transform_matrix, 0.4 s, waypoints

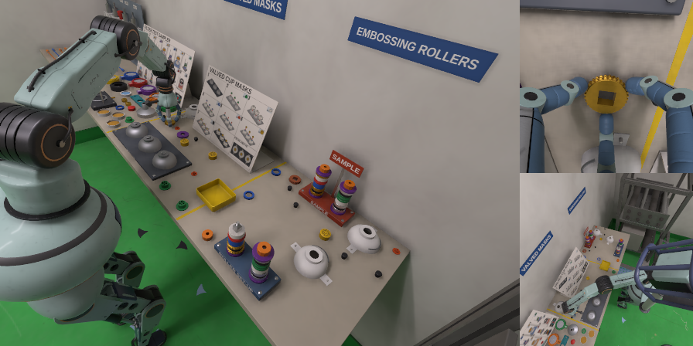R 481 426 16, 1 1 -100, 46 89 1, 48, tips 0 -32 147, 27 16 147, -27 16 146. Base. Camera -3 -640 678, 57 51 -65, 73 -67 11
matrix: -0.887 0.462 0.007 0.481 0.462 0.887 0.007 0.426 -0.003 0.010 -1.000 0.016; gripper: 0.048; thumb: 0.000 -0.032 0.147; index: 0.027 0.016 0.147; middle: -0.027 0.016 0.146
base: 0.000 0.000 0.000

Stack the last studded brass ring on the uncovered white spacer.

gripper: 0.030; thumb: 0.000 -0.021 0.144; index: 0.015 0.008 0.143; middle: -0.017 0.010 0.144
